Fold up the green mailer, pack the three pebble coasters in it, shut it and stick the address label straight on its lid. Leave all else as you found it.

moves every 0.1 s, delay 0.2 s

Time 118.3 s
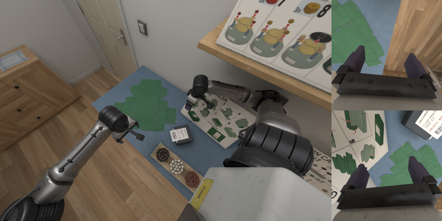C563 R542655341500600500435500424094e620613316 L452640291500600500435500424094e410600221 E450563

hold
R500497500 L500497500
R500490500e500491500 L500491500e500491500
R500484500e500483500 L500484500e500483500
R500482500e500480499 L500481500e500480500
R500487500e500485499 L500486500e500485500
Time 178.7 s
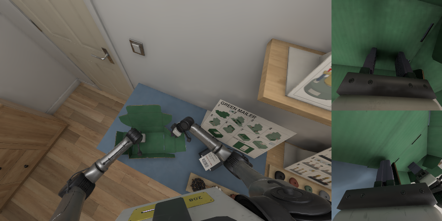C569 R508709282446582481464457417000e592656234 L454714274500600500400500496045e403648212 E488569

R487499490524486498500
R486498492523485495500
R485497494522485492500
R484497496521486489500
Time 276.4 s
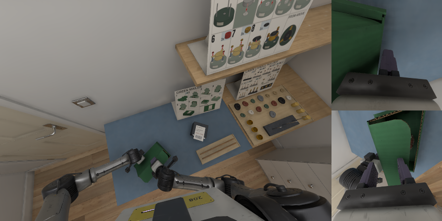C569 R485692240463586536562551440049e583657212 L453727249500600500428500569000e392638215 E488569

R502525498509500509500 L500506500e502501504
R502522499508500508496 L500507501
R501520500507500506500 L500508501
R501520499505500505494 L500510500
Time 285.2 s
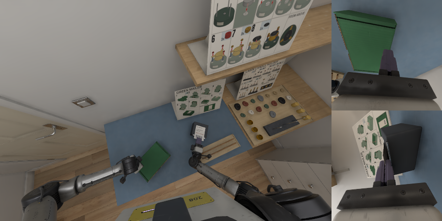C569 R567720281530518594495598483000e598651204 L454706238500600500428500570000e383631210 E488569

R500476503
R493471499500497500500
R483470493500494500500
R468480483501488500500
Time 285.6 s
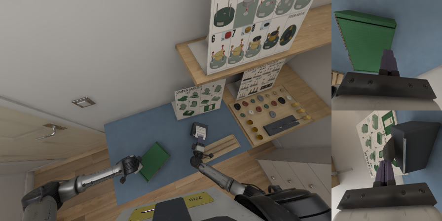C569 R566710282529518594495598483000e604648201 L454706238500600500428500570000e383631210 E488569

R454493475501483500500
R447500471500480500500
R445501471500479500500
R445501471500479500500
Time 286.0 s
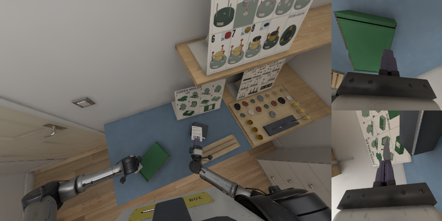C569 R552703274511518598498598482000e604647197 L454706238500600500428500570000e383631210 E488569

R445501471500479500500
R446502470500479500500
R446502470500479500500
R446502470500479501500
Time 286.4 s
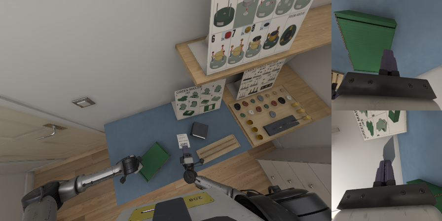C569 R529704262482518597504598483000e601649198 L454706238500600500428500570000e383631210 E488569

R446502470500479501500
R446502469500479500500
R446502469500479500500
R449502470500480500500
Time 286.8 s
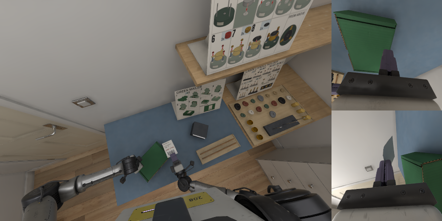C569 R506704249454517587508598485000e594652200 L454706238500600500428500570000e383631210 E488569

R454503472500482500500
R465507479500486500500
R478511487500491500500
R490508495500495500500
